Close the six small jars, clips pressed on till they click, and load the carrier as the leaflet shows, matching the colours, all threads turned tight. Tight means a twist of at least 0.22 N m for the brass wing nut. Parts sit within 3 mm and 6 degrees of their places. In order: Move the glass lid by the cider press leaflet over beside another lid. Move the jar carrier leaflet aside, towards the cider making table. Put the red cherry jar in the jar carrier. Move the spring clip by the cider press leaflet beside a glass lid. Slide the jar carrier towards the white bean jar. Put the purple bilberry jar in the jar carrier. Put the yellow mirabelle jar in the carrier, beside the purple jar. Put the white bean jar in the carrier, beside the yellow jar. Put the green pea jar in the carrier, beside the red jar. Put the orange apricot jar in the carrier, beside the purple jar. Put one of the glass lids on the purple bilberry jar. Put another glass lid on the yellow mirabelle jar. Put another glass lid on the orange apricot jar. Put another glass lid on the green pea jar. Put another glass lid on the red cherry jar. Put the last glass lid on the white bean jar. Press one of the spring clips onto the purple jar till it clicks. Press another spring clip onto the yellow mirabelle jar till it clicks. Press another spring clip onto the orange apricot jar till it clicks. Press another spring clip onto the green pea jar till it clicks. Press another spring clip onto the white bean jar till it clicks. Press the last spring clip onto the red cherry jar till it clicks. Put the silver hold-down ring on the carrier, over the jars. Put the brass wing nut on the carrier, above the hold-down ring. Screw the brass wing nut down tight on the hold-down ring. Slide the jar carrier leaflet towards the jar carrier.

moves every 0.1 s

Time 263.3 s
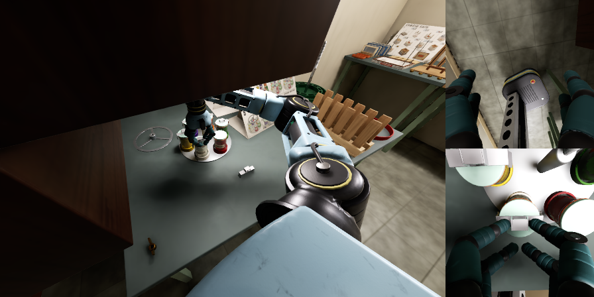C546 R483600362500600500590500543025t518480630i519521630m481511628r481490628e556561346 L392594168500600500470500595112t519566631i519434631m481434631r481566631e454548125 E453546

Rt500498500
R501498499t500499500
R501489499
R501479499500502500500t500501500i500499500m500505501r500495501
R505474498500510500500t500500501m500508502r500492502
R510476496500520500500t500496501i500504501m500512503r500487503
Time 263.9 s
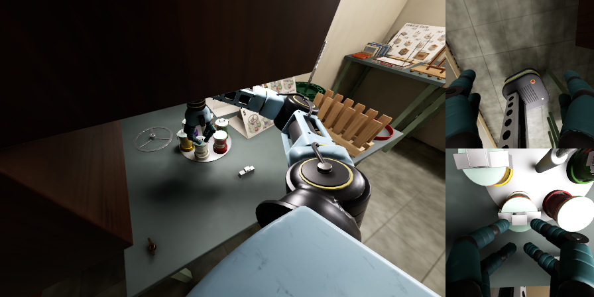C546 R483595361500600500592500540026t518479631i519521630m481514628r481486629e556560346 L392594168500600500470500595112t519566631i519434631m481434631r481566631e454548125 E453546

R516486494500531500500t500495500m500511502r500489502
R520497493500539500500t500496500
R523505493500543500500i500502500m500504501r500496501
R523508493500545500500
R523509492500545500500
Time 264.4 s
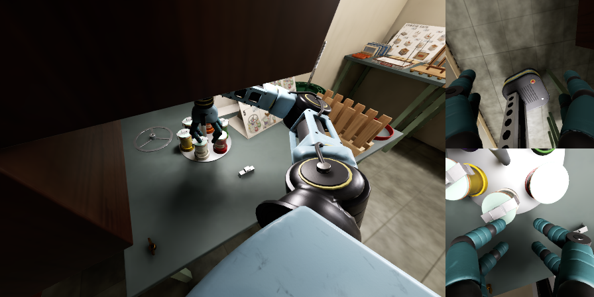C546 R490593359499600501600501491036t518474631i519526631m481525631r481475631e563558344 L392594168500600500470500595112t519566631i519434631m481434631r481566631e454548125 E453546

R523509492499546499500m500501500r500499500
R523509492499546500500
R523509492499546500500
R523509492500546500500
R523509492500545500500
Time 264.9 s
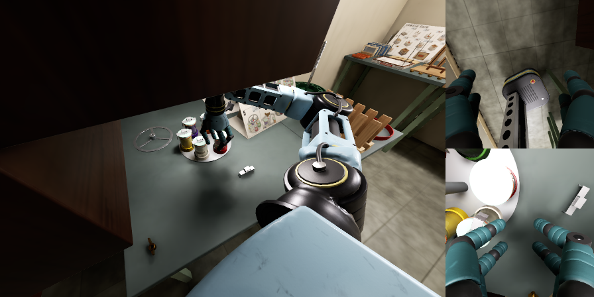C546 R499597356500600500575501434036t518474631i519526631m481526631r481474631e573556340 L392594168500600500470500595112t519566631i519434631m481434631r481566631e454548125 E453546

R523509492499545500500
R523509492499545500500
R523509492499546500500
R523509492500546499500
R523509492500546499500
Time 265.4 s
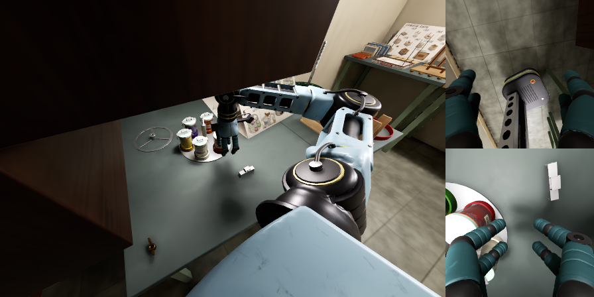C546 R508601353500600500522500402036t518474631i519526631m481526631r481474631e582551335 L392594168500600500470500595112t519566631i519434631m481434631r481566631e454548125 E453546

R522509493500545500500
R522509493500545500500e519488483
R523509492499545500500e518488482
R523509492499546500500
R523509492499546500500
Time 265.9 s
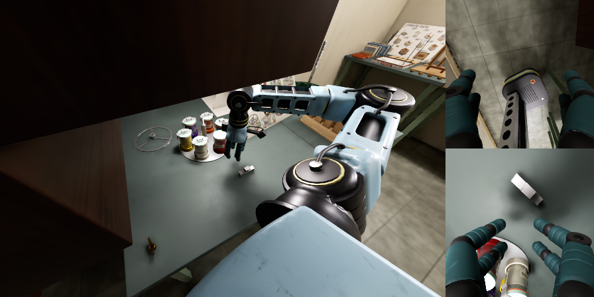C546 R517604350500600500460500408036t518474631i519526631m481526631r481474631e590545328 L392594168500600500470500595112t519566631i519434631m481434631r481566631e454548125 E453546

R522509492500546500500
R522509493500544500500
R519508494500538500500
R516506495500531500500
R510503496500520500500
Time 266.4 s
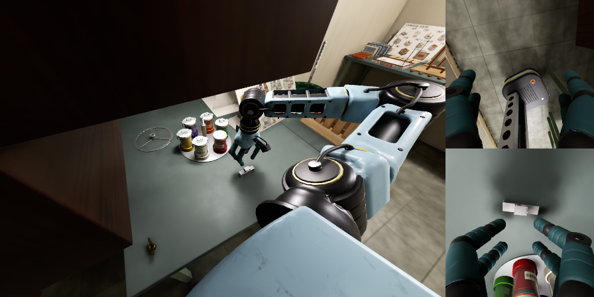C546 R525608348500600500417500444036t518474631i519526631m481526631r481474631e595540320 L391594168500600500470500595112t519566631i519434631m481434631r481566631e454548125 E453546

hold
hold
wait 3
R500500500
hold
R499501501
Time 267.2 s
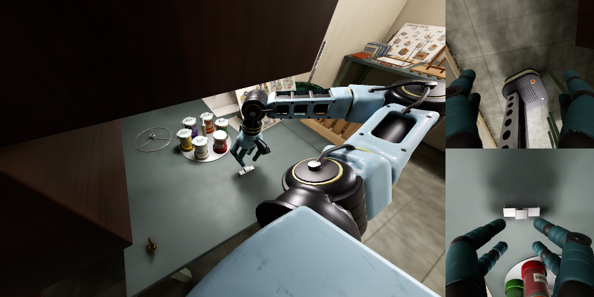C546 R526608347500600500412500452036t518474631i519526631m481526631r481474631e596539319 L392594168500600500470500595112t519566631i519434631m481434631r481566631e454548125 E453546

hold
hold
hold
hold
R499510498
R497520497500499500500t500504500i500496500m500496500r500504500
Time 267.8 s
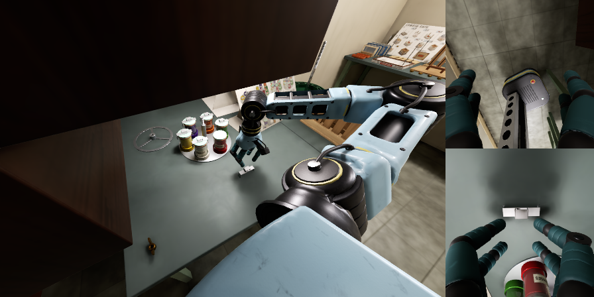C546 R526610347500600500412500452036t518474631i519526631m481526631r481474631e595539320 L391594168500600500470500595112t519566631i519434631m481434631r481566631e454548125 E453546

R497528497t500504499i500494499m500494499r500506499
R498528498t500503500i500497500m500497500r500503500
R500520499500500500500t500505499i500493498m500493498r500507498
Rt500499500i500500501m500500501r500500501
Rt500499501i500501501m500501501r500499501
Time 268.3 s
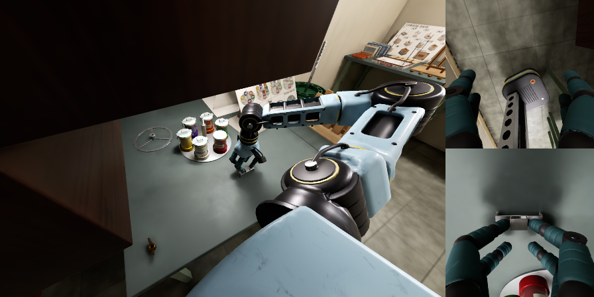C546 R525618347500600500412500452024t518479630i519519630m481520631r481480631e594541322 L392594168500600500470500595112t519566631i519434631m481434631r481566631e454548125 E453546

Rt500503501i500497501m500497501r500503501
R500501500r500505500
Rt500505500i500496500m500495500r500506500
Rt500506500i500495500m500495500r500505500
Rt500501500i500499500m500499500r500501500
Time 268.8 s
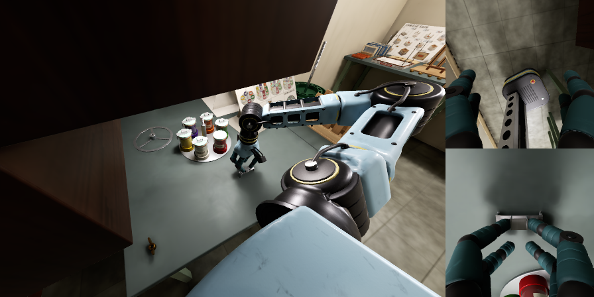C546 R525618347500600500413500452020t518482632i519518631m481515631r481485631e594541323 L391594168500600500470500595112t519566631i519434631m481434631r481566631e454548125 E453546

Rt500506498i500491497m500492497r500508497
Rt500512495i500482493m500484493r500516493
Rt500516493i500477489m500480490r500520490
R500500500i500479490
R500490500t500516494i500478490
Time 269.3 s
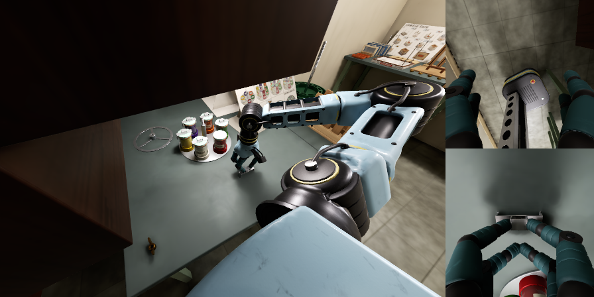C546 R525618347500600500412500452016t518483630i519516630m481506627r481495627e594541322 L391594168500600500470500595112t519566631i519434631m481434631r481566631e454548125 E453546

R499479501m500488494r500512494
R494467508t500515494e499503501
R487461517500501500500e494511510
R476460531500502500500
R467462543
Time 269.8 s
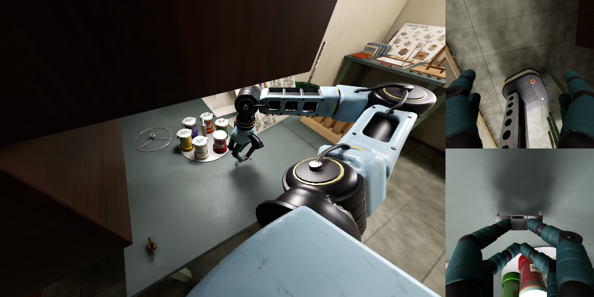C546 R520605353500600500412500453016t518483630i519516631m481506627r481495627e592543324 L391594168500600500470500595112t519566631i519434631m481434631r481566631e454548125 E453546

R461464551500503500500
R458466554500503500500
R458466553500503500500
R459469550
R466480541501502500500
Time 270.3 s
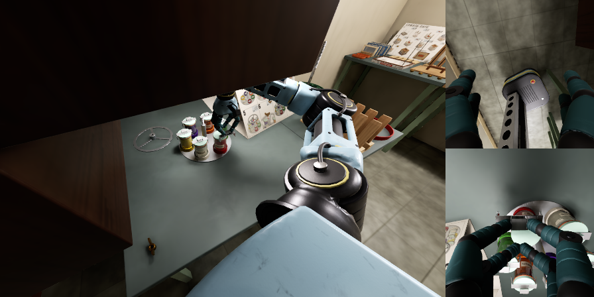C546 R505592373500600499411500455016t518483630i519516631m481506627r481495627e573555340 L392594168500600500470500595112t519566631i519434631m481434631r481566631e454548125 E453546

R475493530
R486500518
hold
R498501503
hold
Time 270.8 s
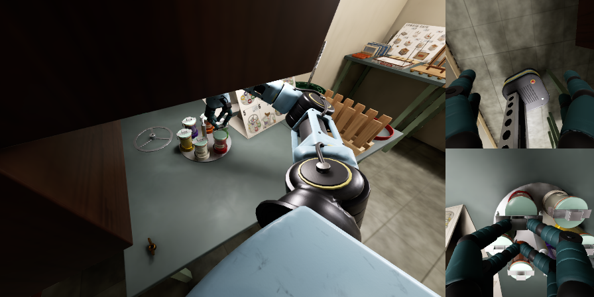C546 R500591380500600500410500456016t518483630i519516631m481506627r481495627e563558344 L392594168500600500470500595112t519566631i519434631m481434631r481566631e454548125 E453546

hold
hold
R500502498
R499505496
R499509496
R500512498
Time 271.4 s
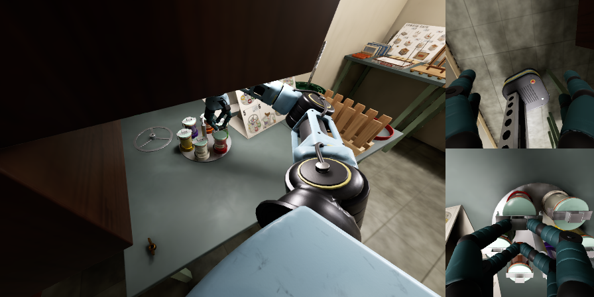C546 R499593379500600500410500456016t518483630i519516631m481506627r481495627e564558344 L392594168500600500470500595112t519566631i519434631m481434631r481566631e454548125 E453546

R500515499
R501518499
R501520499
R501520499
R501514499
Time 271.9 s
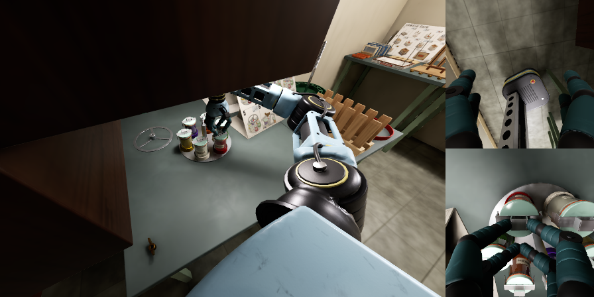C546 R499599379500600500410500456016t518483630i519515630m481506627r481495627e565560344 L392594168500600500470500595112t519566631i519434631m481434631r481566631e454548125 E453546

hold
hold
R501509500
hold
hold
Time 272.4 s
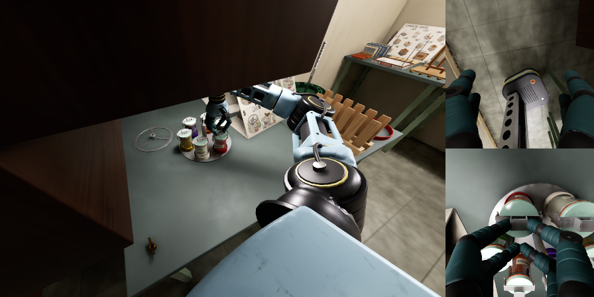C546 R499600380500600500410500456016t518483630i519515630m481506627r481495627e565560344 L392594168500600500470500595112t519566631i519434631m481434631r481566631e454548125 E453546

R501503500t501514495i500480492m500490495r500510495
R501500500t500510497i500485495m500493497r500507497
R501499500t500504499i500495498m500497499r500503499
R501499499t500499500i500501500m500501500r500499500
R501499499t500497500i500503500m500503500r500497500
Rt500496500i500504500m500504500r500496500
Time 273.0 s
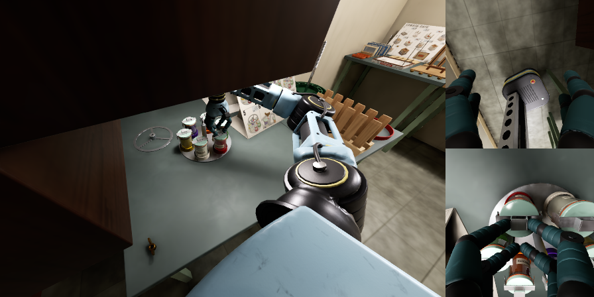C546 R499599379500600500410500456020t518481630i519517630m481508628r481493628e565560344 L392594168500600500470500595112t519566631i519434631m481434631r481566631e454548125 E453546

hold
Rt500499500i500502500m500504500r500496500
Ri500501500m500508502r500491502
R501497499i500501500m500509502r500490502
R501486499m500508502r500492502
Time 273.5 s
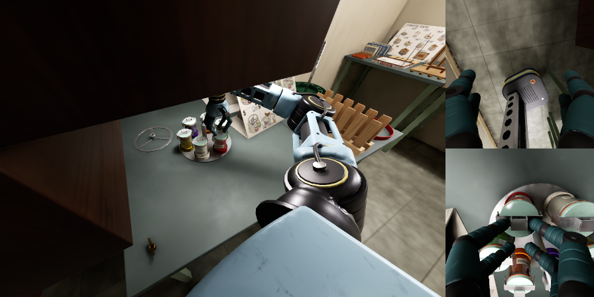C546 R499599379500600500410500456026t518479630i519521631m481516629r481484629e565559344 L392594168500600500470500595112t519566631i519434631m481434631r481566631e454548125 E453546

R499472499t500499501i500501501m500505502r500495502
R492459498502498501500m500503501r500497501
R481454497504496502500t500493501i500507501m500508501r500492501
R463463495507493504500t500492500i500509500m500509500r500490500
R445478492511490506500r500492500
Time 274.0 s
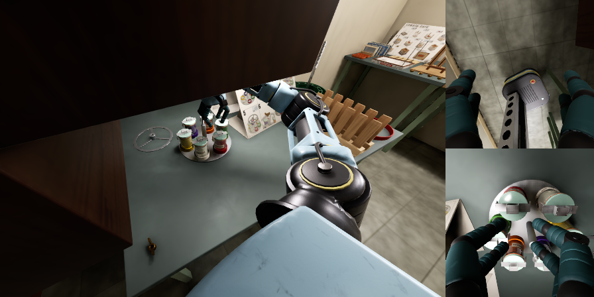C546 R494586379498600503412500453037t518473632i519526632m481525631r481474631e559558346 L392594168500600500470500595112t519566631i519434631m481434631r481566631e454548125 E453546

R433491491513488508500e461500508
R427497491514487510500m500502500e460502506
R426499495515487511500
R425500499515486512500
R426501506515486512500
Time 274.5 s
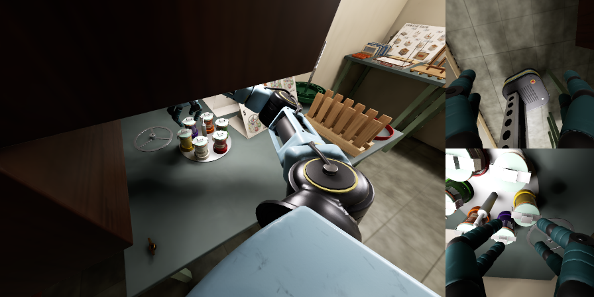C546 R466583377485597520421500439044t518470631i519530631m481529631r481470631e543559348 L392594168500600500470500595112t519566631i519434631m481434631r481566631e454548125 E453546

R426501512514486513500
R428501520514486514500
R430501526513486514500
R433503530513486514500
R437507532512487514500
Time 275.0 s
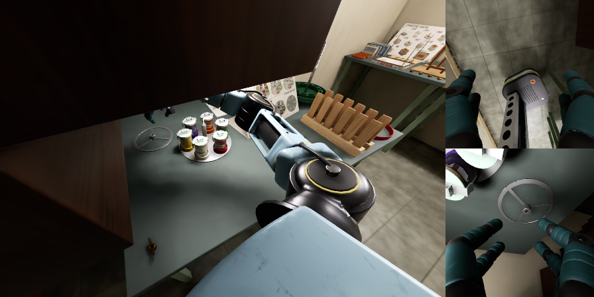C546 R437584385465588530434500425044t518470631i519530631m481530631r481470631e525559346 L392594168500600500470500595112t519566631i519434631m481434631r481566631e454548125 E453546

R446518529511489513500
R458531524509491511500
R473543515
R487549509504497505500
R496548504
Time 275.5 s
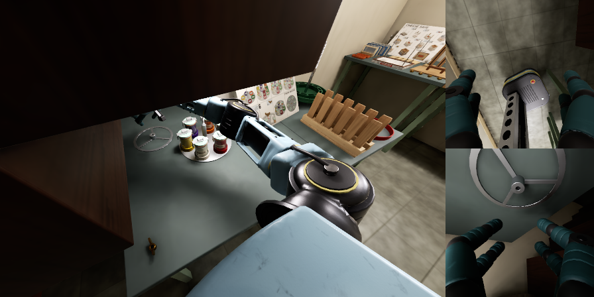C546 R420595393451580534443500418045t518470631i519530631m481530631r481470631e515564342 L392594168500600500470500595112t519566631i519434631m481434631r481566631e455548125 E453546

R500542501
R502528501
R502515500
hold
hold
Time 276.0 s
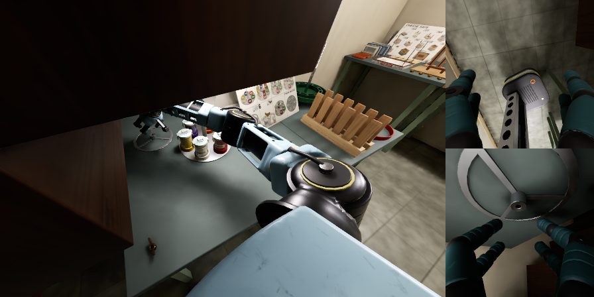C546 R419606393449579535444500417045t518470631i519530631m481530631r481470631e516569341 L392594168500600500470500595112t519566631i519434631m481434631r481566631e455548125 E453546

R501500500
hold
hold
R498509502
R496518504
R494525505
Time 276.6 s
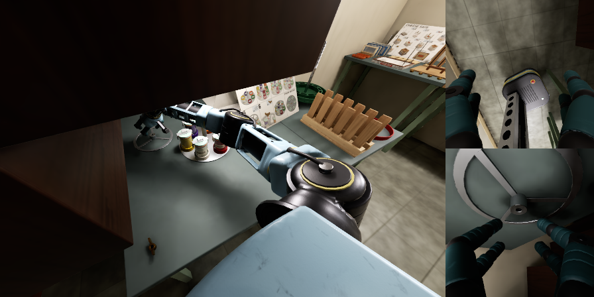C546 R418610394449579534444500417045t518470631i519530631m481530631r481470631e515569341 L392594168500600500470500595112t519566631i519434631m481434631r481566631e454548125 E453546

R493526505t500504500i500496500m500497500r500504500
R494525504t500505499i500493499m500494499r500506499
R495522504t500505500i500495500m500496500r500504500
R497516503t500505500i500495500m500496500r500505500
Rt500504500i500495500m500496500
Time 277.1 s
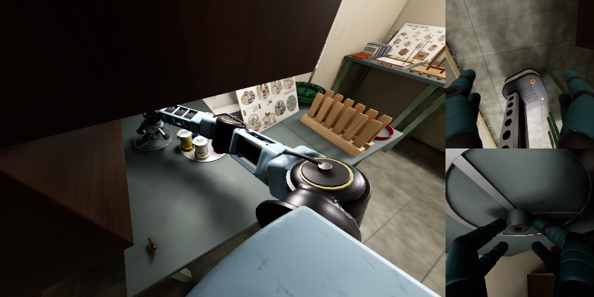C546 R416619396449579534444500417031t518477631i519524631m481524631r481476631e509571337 L392594168500600500470500595112t519566631i519434631m481434631r481566631e455548125 E453546

Rt500505500i500495500r500504500
Rt500505500i500495500m500496500r500504500
Rt501500500i500495500m500496500r500504500
Ri500495500r500504500
Rt500499500i500501500m500496501r500504501
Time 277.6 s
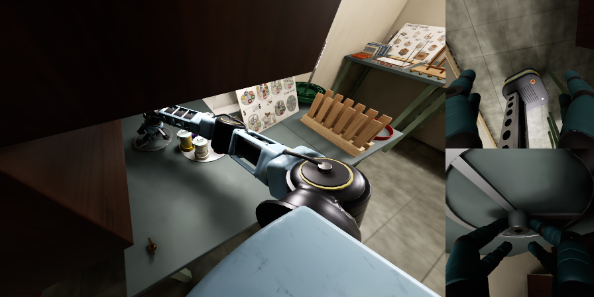C546 R416619396449579534444500417025t519478631i519519631m481519631r481482631e509571337 L392594168500600500470500595112t519566631i519434631m481434631r481566631e454548125 E453546

Ri500501500r500504501
Rm500496500r500505500
Rm500495500r500506500
Rm500495500r500506500
Rm500495500r500506500
